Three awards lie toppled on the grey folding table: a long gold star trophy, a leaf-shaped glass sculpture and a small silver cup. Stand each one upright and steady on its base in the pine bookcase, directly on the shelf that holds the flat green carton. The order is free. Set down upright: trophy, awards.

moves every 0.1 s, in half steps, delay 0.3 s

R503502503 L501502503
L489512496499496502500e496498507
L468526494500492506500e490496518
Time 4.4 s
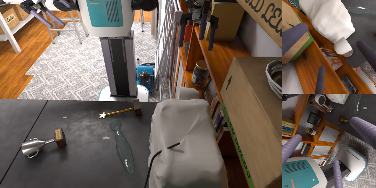C545 R413582448575560473463505407116e296576528 L550592406482566427419532549116e486504493

L444538490501486509500e483496526
L425550484501480511500e483492532
R501500503 L416556479503476511500e494490532
L418558475505476512497e503490524
L420560474506474513500e509494511
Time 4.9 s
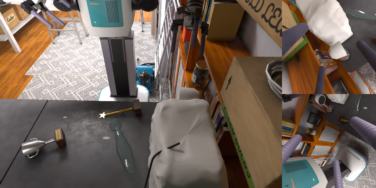C545 R413582448575560474463505407116e296576528 L541599403485566426413527542116e485503497

L421560472509474511497e511498497
L420558468511474510500e514502483
L421558464515472511496e506510468
L422558462516472509500e500516456
L425558459517472506497e514518444
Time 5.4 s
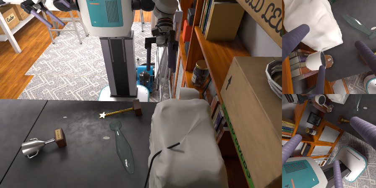C545 R413582448575560474463505407116e296576527 L517615395496570428403515520110e486501502

L429560458520472504500e535522431
L434560457520474504500e542530421
L438560457521474500497e535542412
L438564459523474499500
L438566459522474497496
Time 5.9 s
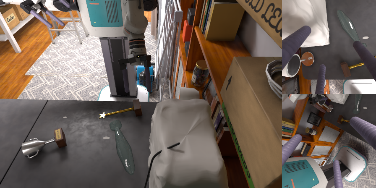C545 R413582448575560473463505407116e296576527 L496631383510581442400508494103e487506488

L443566462522476497500
L447564468522476497497
R503500503 L456560473519478494500
L463558477520480492500
L470554482517482493500e479598441
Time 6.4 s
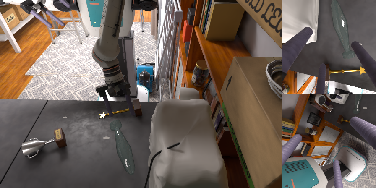C545 R413582448575560473463505407116e296576527 L478648371523591466405514472093e489522464

L477552486517482493500e488600448
L485550489516482490500e486606453
L490548492516484490500e478608463
L497546497515484492500
L501534503511488493500
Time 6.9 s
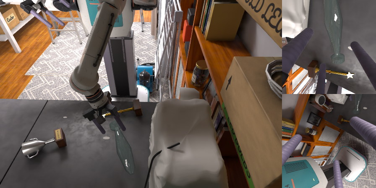C545 R413582448575560473463505407116e296576527 L469664365535593489414528458093e483547448

L504520506506492494500
L504508506
L505504504
hold
hold
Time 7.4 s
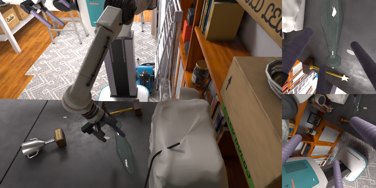C545 R413582448575560473463505407116e296576527 L468673364542591504421539452093e478569442

hold
hold
L504500506
L506500506
hold
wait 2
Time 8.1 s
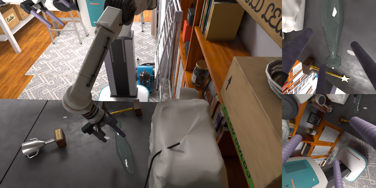C545 R413582448575560474463505407116e296576527 L468673364542591504421538452093e478570442

L513526504
L523550506502498501500
L530564505
L532564504
L525552506
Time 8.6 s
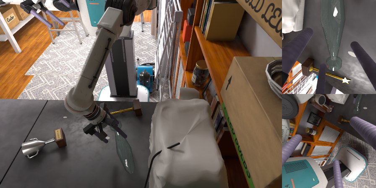C545 R413582448575560473463505407116e296576527 L470677365542591504421539452093e479570442

L517532506
L509518505
L507512504499500502481
L503508503
L499504502
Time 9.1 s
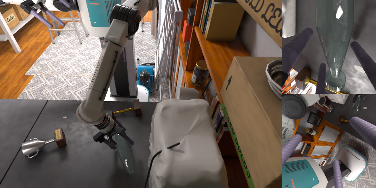C545 R413582448575560474463505407116e296576528 L476690365542591505422539452093e483580439

hold
hold
L501502503500502500460
L501502503500502500460
L501500503500500500490
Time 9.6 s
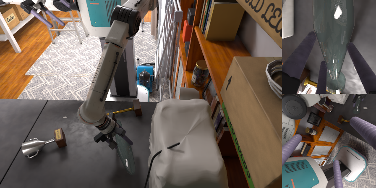C545 R413582448575560474463505407116e296576527 L476691365541591505421538451074e483581439

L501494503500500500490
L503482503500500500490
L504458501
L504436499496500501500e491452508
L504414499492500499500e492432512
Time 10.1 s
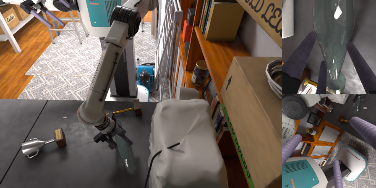C545 R413582448575560474463505407116e296576528 L476691365542591506421539452073e483581439

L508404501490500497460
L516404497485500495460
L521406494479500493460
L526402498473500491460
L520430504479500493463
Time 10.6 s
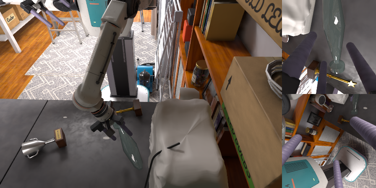C545 R413581449575560473463505407116e296576528 L477670364543590499422537450073e483563442

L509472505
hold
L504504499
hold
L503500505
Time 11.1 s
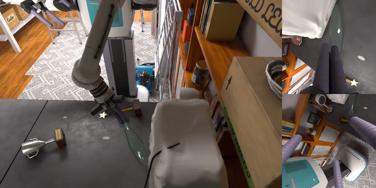C545 R413581449575560473463505407116e296576527 L481652364547587485423532445008e483543450

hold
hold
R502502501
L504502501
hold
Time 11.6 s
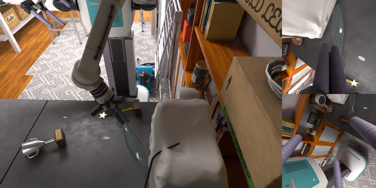C545 R413581448575560473463505407116e296576527 L481652364547587485423532444008e483543450

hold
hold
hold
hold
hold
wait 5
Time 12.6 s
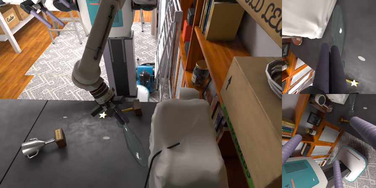C545 R413582448575560474463505407116e296576527 L481652363547587485423532445009e483543450

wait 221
R482502511 L510520514501502503540
R456502519 L517538525504502506540
R436500528 L507552532510498514540
R425500530 L493558534513494523540
R430500528 L493564527513492523540
R442502523 L499560516512492521526
R458502518 L501548509510494516500
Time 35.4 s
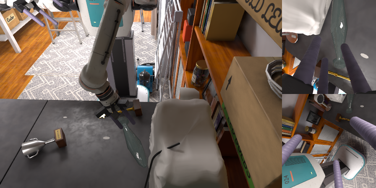C545 R402582452575560473463505407116e295585534 L482661368540591490421529446056e487544448

R473502512 L503532505505498512500
R487502508 L503516505
hold
hold
L502502501500498500500
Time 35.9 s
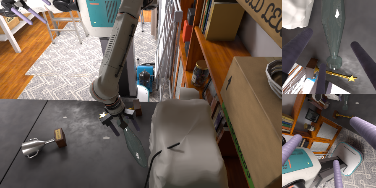C545 R389582457575560473463505407116e296598544 L482674371526596500420522444093e498552443

hold
hold
hold
hold
R503500503
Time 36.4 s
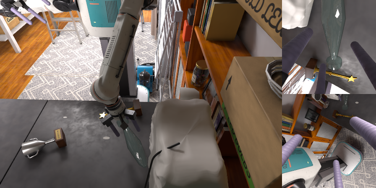C545 R388582457575560473463505407116e296598544 L482674371526596500421522443093e498553443

R505500504
hold
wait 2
L506514502e489514496
L510532503
L512548502500502500500
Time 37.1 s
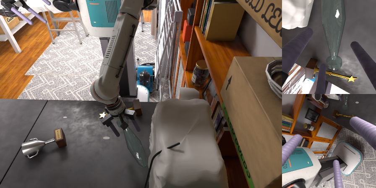C545 R389582457575560474463505407116e296598544 L482674371526596500421522443093e498553443

L516556501
R503502503 L516552503
L514544502
L512536502
L510530503
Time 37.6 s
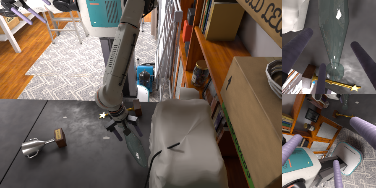C545 R389582457575560474463505407116e296598544 L484685371527596501420522444093e498559441

L508522502
L504514501500500500480
hold
L498502499
L498500499497500501460
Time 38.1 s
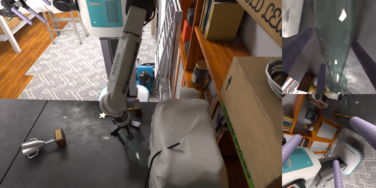C545 R389582457575560473463505407116e296598544 L487693371527596500420522444093e499565439

L499502502497500501490
L501500503500500500490
L501492503500500500490
L501480503
L503458499
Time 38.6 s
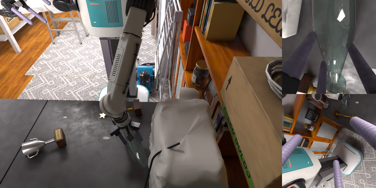C545 R389582457575560474463505407116e296598544 L486693371526596500420522444074e499566438

L503438499496500499500e494458513
L501412498493502496500e489440520
L499396496489504494500e487428527
L501390492484504491500e478424535
L503392490477506486500e469422543
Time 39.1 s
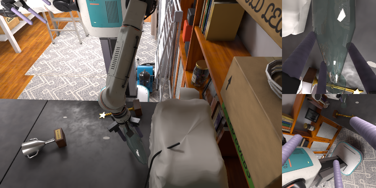C545 R389582457575560474463505407116e296598544 L486683371527596499420522444074e499560440

L504394495471508484500e460420552
L505398504470506484500e455422561
L509408511471504486500e455434561
L512424514475502488500e459448556
L514446515482500490500e468468540
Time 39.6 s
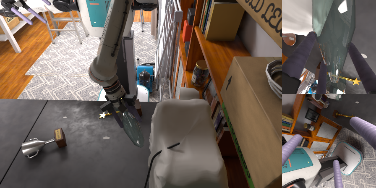C545 R389582457575560474463505407116e296598544 L486654369537591478419520445074e493536452

L511464510487500494500e486480523
L506482506
hold
L501498503498498499500
hold
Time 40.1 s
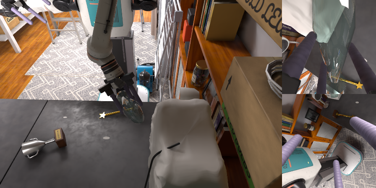C545 R389582457575560474463505407116e296598544 L489638371544581462420517443074e485522466

hold
hold
hold
L511476512489500496500e499488515
L520454521479500493500e500472534
L532434531474498489500e502462545
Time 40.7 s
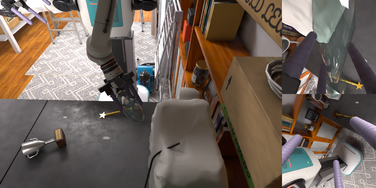C545 R389582457575560474463505407116e296598544 L489638371544581462420517442074e484522467

L542428539471494486500e510460547
L554430541469492486500e519462544
L567436541469490486500e530468537
L578442538471488486500e535474528
L585448536471486486500e514482528
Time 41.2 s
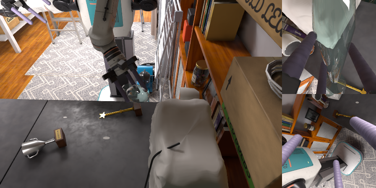C545 R389582458575560474463505407116e296598544 L495625377551569449422512438074e486513477

L593454532473486487500
L596458529475486486500e506492513
L599462526475484486500e511498499
L603468521477482486500e496504492
L604474517480482485500e488510486
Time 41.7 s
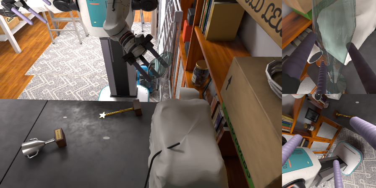C545 R389582457575560474463505407116e296598544 L517610387565546439431502428074e491505487

L605474513480482485500e489516475
L604478511480482485500e492520466
L605480507480482485500e495526456
L606484505482480484500e498534449
L607486501482478484500e502540442
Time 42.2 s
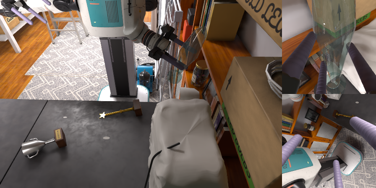C545 R389582457575560474463505407116e296598544 L545601391579523443443494418074e492506485

L605490501483478482500e506548435
L601494499485478482500e509552434
L589498499486482485500
L574500499491486489500
L557506500496492492500
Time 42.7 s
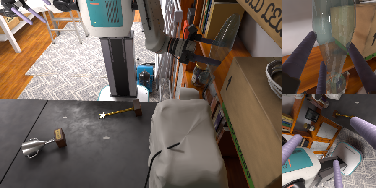C545 R389582457575560473463505407116e296598544 L574596392591502458458486410074e493516471

L540510500
L525514502
L510518501
L504516501
L503512503
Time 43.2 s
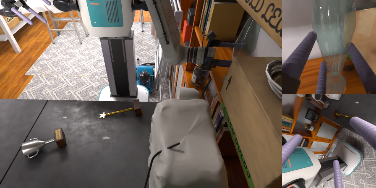C545 R389582457575560473463505407116e296598544 L592597391594490468467484407074e499525460

L503506503
hold
hold
hold
L501504503500500500519
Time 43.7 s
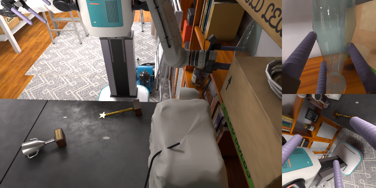C545 R389582457575560474463505407116e296598544 L593600390594490468467483407074e501527457

hold
hold
hold
hold
L503502503
L498502506
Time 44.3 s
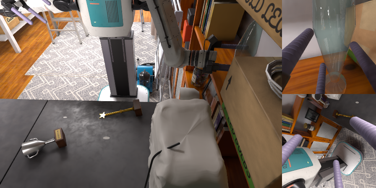C545 R389582457575560474463505407116e296598544 L593601390594491468467483407093e501527457

L488502511
L469504517e470498507
L448508523e463494511
L434508523503498505500e487480521
L427510523505492512500e501466530
